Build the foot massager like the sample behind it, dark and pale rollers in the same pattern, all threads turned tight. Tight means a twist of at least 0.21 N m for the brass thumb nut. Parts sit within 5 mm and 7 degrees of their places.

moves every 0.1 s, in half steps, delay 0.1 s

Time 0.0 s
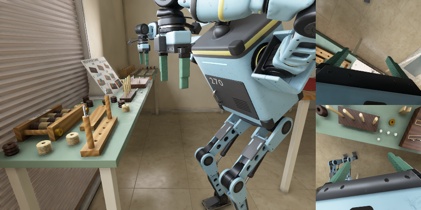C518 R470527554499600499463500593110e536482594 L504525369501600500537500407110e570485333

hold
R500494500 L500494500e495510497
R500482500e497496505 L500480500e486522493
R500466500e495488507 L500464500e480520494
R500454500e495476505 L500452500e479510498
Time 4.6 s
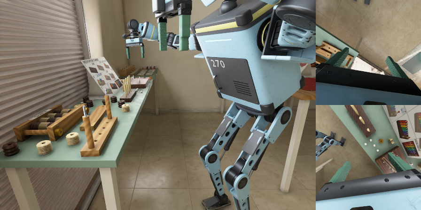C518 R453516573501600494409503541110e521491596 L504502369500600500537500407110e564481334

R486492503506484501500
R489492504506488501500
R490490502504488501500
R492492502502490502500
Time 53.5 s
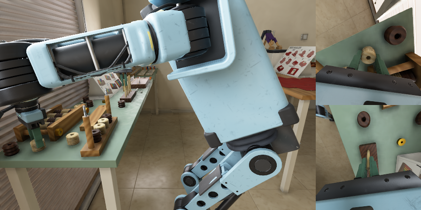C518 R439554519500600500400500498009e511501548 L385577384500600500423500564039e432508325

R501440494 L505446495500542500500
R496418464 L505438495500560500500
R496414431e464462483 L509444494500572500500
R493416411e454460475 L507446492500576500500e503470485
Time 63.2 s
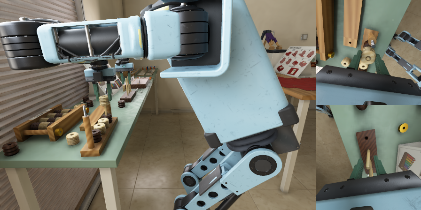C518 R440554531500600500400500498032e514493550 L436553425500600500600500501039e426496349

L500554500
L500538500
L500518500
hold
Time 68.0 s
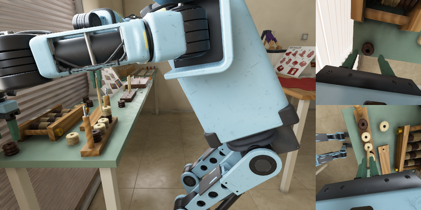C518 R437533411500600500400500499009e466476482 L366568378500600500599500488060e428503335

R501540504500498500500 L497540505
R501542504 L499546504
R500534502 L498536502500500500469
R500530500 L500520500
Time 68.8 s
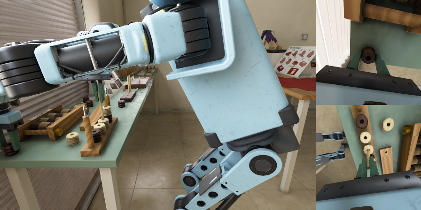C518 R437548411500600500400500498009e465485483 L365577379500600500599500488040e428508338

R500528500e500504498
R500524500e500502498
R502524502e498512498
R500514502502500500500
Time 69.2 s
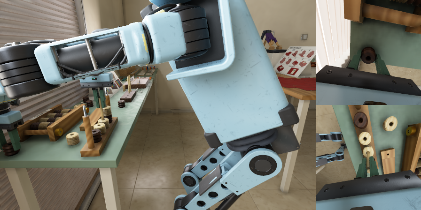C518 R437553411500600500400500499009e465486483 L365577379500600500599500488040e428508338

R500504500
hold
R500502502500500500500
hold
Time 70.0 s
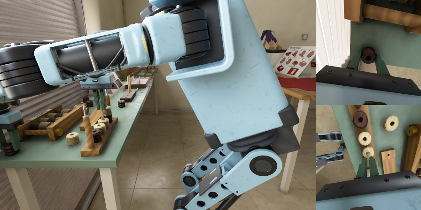C518 R437555411500600500400500498023e464488482 L365577379500600500599500488040e428508337

hold
R500494500 L500496500
R500470500 L500470500
R499442504 L507440503
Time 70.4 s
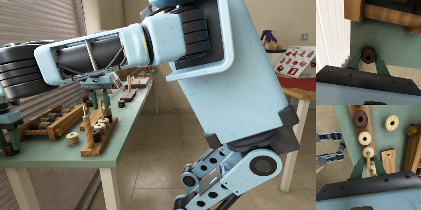C518 R437552411500600501400500498032e465486482 L365575379500600500599500488040e428507337

R501418522 L538422516502498500500e503456465
R502412547 L572418530
R501438582 L592422540500496500500
R501474610500500498528e529484600 L601430544500494498500
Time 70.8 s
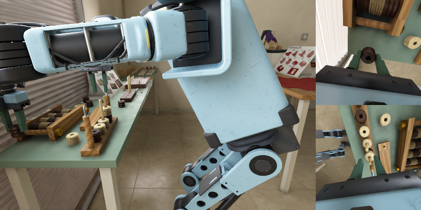C518 R437537419499600501400499498032e466479488 L375560384499600501599501489040e429500330

R501502622e537498609 L604434545500494498500
R504518624e540508600 L606436545500494498500
R503532620 L608440545500494498500
R503542618 L610444546500494498500
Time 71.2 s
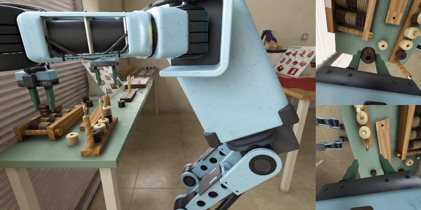C518 R437539448500600500400500498060e476480515 L401544394499600500600501495040e431493323

R502546616 L610442548500494498500
R502550614e552526573 L610448548500494498500
R503556612e553528565 L606454545500494498500
R504560605e553530558 L597462541
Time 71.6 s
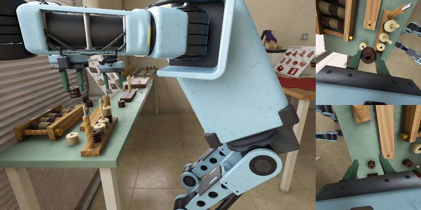C518 R437550473500600500400500498060e487486531 L424533404499600500600501499040e430487328

R502564596e544530544 L576480533502496498500
R501564582e538528535 L554496523
R501558555 L529502512
R500544531
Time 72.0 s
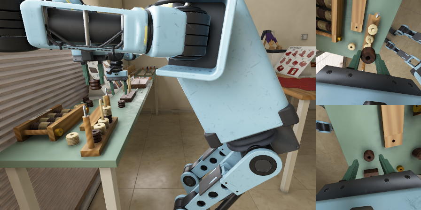C518 R437562489500600500400500498060e494491538 L436530409500600500600500501040e429485332

R501522512
R500508502
hold
hold
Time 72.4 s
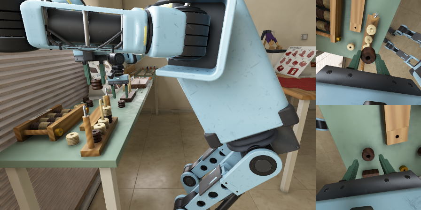C518 R437566492500600500400500499060e496494539 L436530409500600500600500501040e428485333

hold
R500518500 L497524507
R500538498 L497548513498500500500
R500544500 L497550513
R500538500500500500469 L498538509
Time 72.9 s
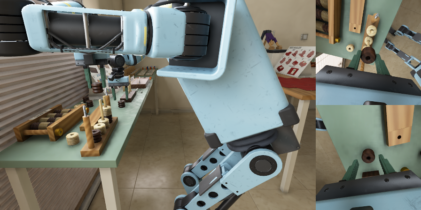C518 R437572492500600500400500498060e495498538 L436537411500600499600500501040e428489335

R500522500 L501530504e500506498
L500530502e500508498
L500540500
L500556500
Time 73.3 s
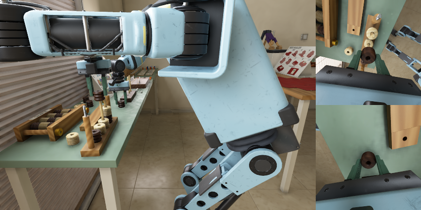C518 R437576492500600500400500498041e495499538 L436544412500600500600500501040e427493336

R500498500 L500562500
L502564500
L502558500
L500548500
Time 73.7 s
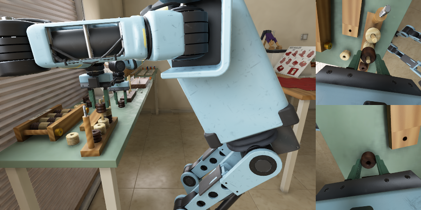C518 R437575492500600500400500498041e495499538 L436556412500600499600500501040e427498336

L500528500
hold
L500500500
hold
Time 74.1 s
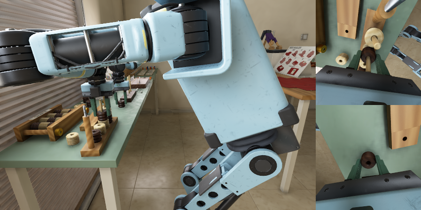C518 R437575492500600500400500498041e495499538 L436562412500600500600500501040e428502336

hold
L500500500500500500513
hold
hold
hold
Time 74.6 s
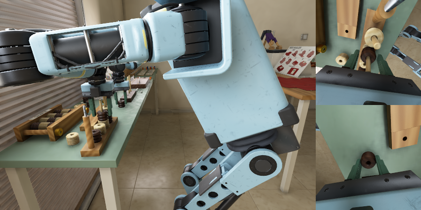C518 R437575492500600500400500499041e495499538 L436563412500600500600500501053e428502336

R500484498 L500484500
R499456494e500474502 L500456500
R498426480e495458497 L493424497
R499406457e485454487 L484400491
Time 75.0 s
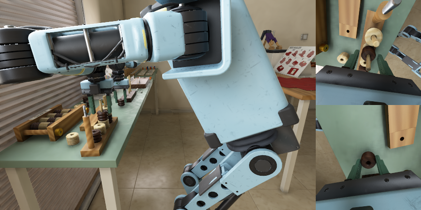C518 R437569491500600500400500498041e495494538 L436556412500600500600500501053e428497335

R498400435e475452477 L461400480
R497408417e464454465 L431422464
R496416405e455458452 L406452452500500500478
R494422397e453460444 L393480447
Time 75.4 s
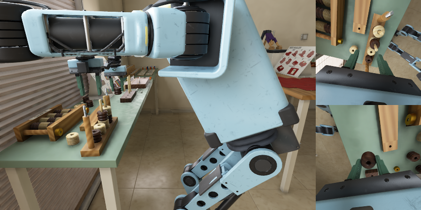C518 R437551478500600500400500498041e490486534 L427538408500600500600500501053e429490331

R496432393e451462435 L390502444
R497438388498502500500e452464426 L390514444
R496446386e454466420 L395522447
R496452384e457470413 L402522451
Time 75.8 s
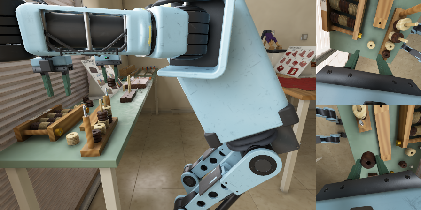C518 R437534452500600500400500499041e477476515 L401538394501600500600499501037e431490324

R498462384e460478406 L418522460
R499474390e467486411 L441518472
R499488408e476492423 L464512483
R498504435e484498444
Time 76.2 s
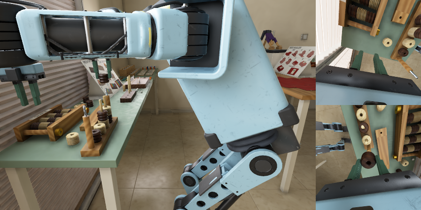C518 R437526428500600500400500499041e470472495 L385541386500600500600500501031e431491324

R498516464 L498504500
hold
R500502498
hold
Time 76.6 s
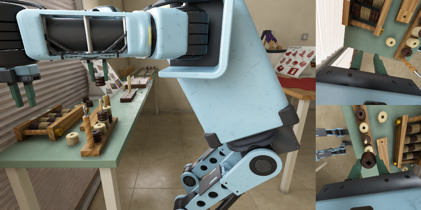C518 R436528421500600500400500499041e468473491 L384542386500600500600500501031e431492325

hold
hold
R502524510
R502546518
R502550518
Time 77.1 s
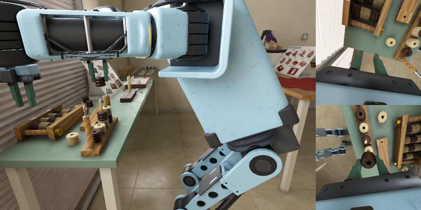C518 R437532422500600500400500499041e468476493 L384542386500600500600500501031e431492325

R501540512
R501534506
R500530502
R500538500
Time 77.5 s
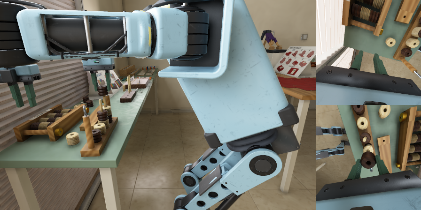C518 R437539424500600500400500499041e468479495 L384542386500600500600500501031e431492325

R502546500e498514498
R502550500e498516498
R500544500e498520498
R502528500e498518500
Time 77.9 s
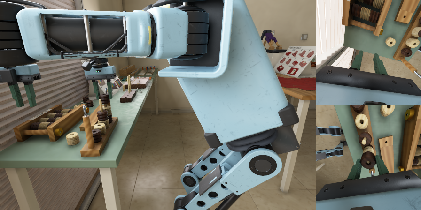C518 R437550424500600500400500499041e467485494 L384542386500600500600500501031e431492325

hold
hold
hold
hold
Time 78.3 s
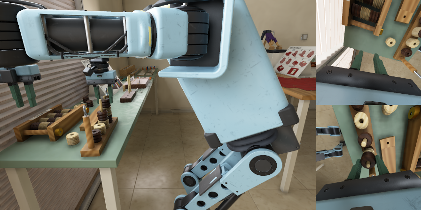C518 R437552424500600500400500499041e467485494 L384542386500600500600500501031e431492325

R500502500500500500513
hold
hold
hold
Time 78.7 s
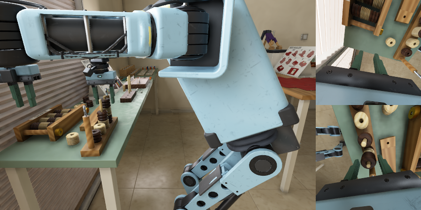C518 R437553424500600500400500499054e467486494 L384542386500600500600500501031e431492325

R498494502 L503500503
R500470508 L519498521
R501446524500502500500 L538494543
R501438561496506501500 L557490566
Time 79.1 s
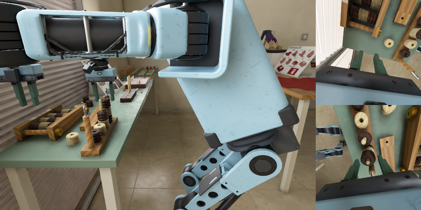C518 R437547426500600500400500500054e468483497 L388541390500600500600500501031e430492326

R502442598494512499500e540472592 L570488581
R505448618492514500500e553474603 L576488590
R505452622492514500506e563482603 L579488592e487490554
R505456622494514499500e567490596 L580490589e488490560
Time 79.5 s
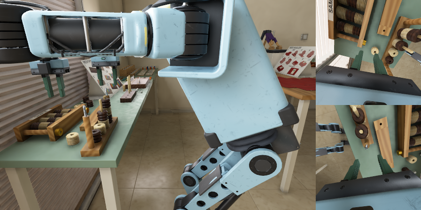C518 R438536447499600495400500508054e475478513 L402539407500600500600500501031e428491333

R505456622494514499500e572492587 L580488589e490488570
R505458622494514499500e574496578 L580492589e493490573
R504460624494514501500e576496570 L578492590
R504460624492514502500 L578496590
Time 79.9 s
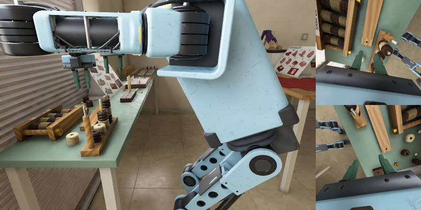C518 R438525477498599489402500520060e495476536 L422537429500600500600500501031e426488352

R504460624492514502500 L578496590
R504460624494514501500 L573500583
R504464624494514501500e560500534 L564506572
R504466616494512501500e552494526 L548512555
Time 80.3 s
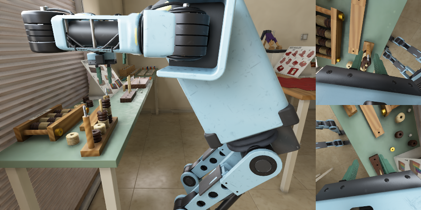C518 R439517504495599484405500530060e510477546 L437537447500600499600500501031e428488371

R504468604494512501500 L532514536
R501476582496510501500 L516512517
R500484557498506502500
R500492529500504502500
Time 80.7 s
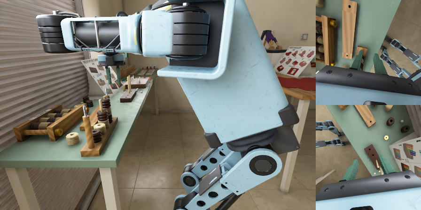C518 R439511522492598480407500536060e516478549 L442539452500600500600500501031e429488376

hold
hold
hold
hold
hold
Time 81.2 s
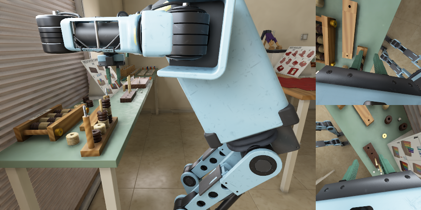C518 R439511523492598481407500537060e517478549 L442539452500600500600500501031e429488376

B500499501
B500497502
B500494503
B500492503
B500490505
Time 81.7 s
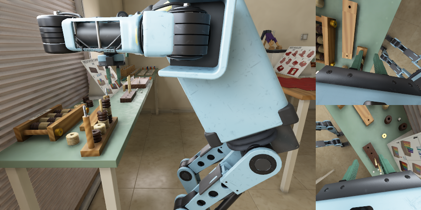C518 R439511524492598481407500536060e516477551 L442539453500600500600500502031e430488377

B500488506
B500485507
B500483508
B501481510
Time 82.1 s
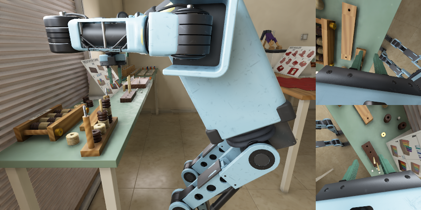C518 R438511528492598481406500534060e515477556 L443539457500600500600500504031e432488381

B501479511
B500477511
B500475512
B501474513
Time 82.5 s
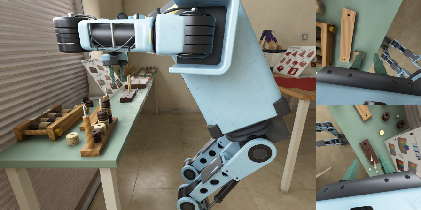C518 R437511534493598480405500531060e513477565 L444539463500600500600500507031e436488386

B501472514
B500470515
B500469515
B501467516
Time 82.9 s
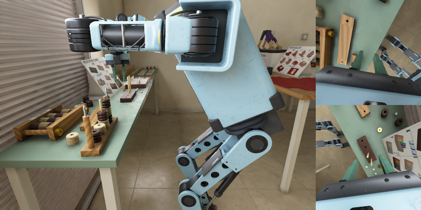C518 R435511540494598480404500527060e510477573 L445539469500600500599500511031e439488392

B501466517
B501465518
B501464518
B501463518
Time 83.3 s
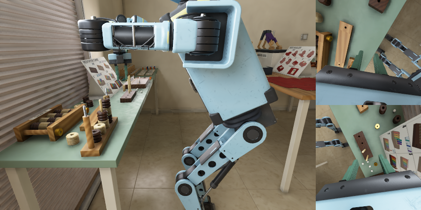C518 R433511549495598480403500522060e506478585 L446539479500600500599500516031e444488401

B501462518
B501461519
B501461520
B501460520
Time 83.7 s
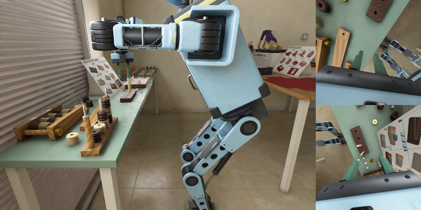C518 R429511559496598480401500517060e500477599 L447539489500600500598500522031e449488411

B501460520
B501460520
B501460520
B501460519
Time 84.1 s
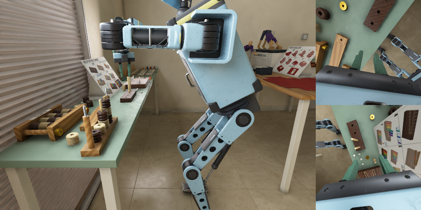C518 R425511568497598479401500511060e493477613 L447539500500600500596500528031e454488422

B501460519
B501461520
B501461520
B501462519
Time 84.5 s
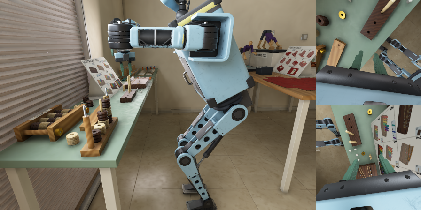C518 R420511579499598479400500504060e484477629 L446539512500600500594500534031e459488436

B501463518
B501463518
B500464518
B500466517
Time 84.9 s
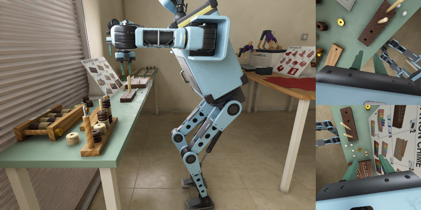C518 R415511586500598479400500499060e478477638 L445539521500600500592500539031e461488445

B501467516
B501468515
B501470515
B501471514
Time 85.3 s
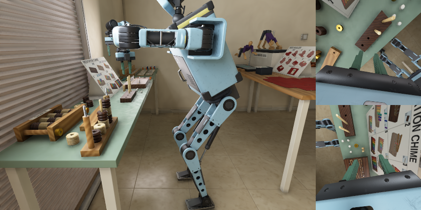C518 R410511594501598479400500494060e469477651 L443539531500600500590500544031e464488457

B500473514
B500475513
B500477512
B501479510
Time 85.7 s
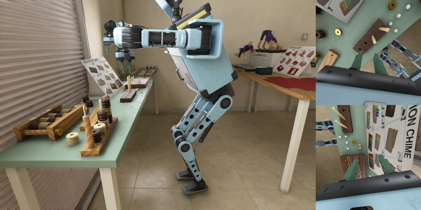C518 R406511600502598479401500490060e463477659 L442539538500600500588500547031e466488464

B501480509
B500482508
B500485508
B500487507
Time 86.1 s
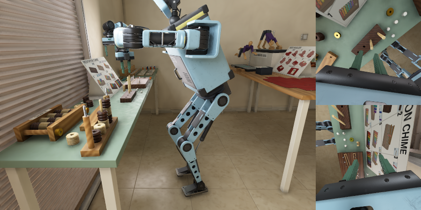C518 R403511604502598479401500487060e458478664 L440539543500600500587500550031e466488470

B500489505
B500492504
B500494503
B500496502
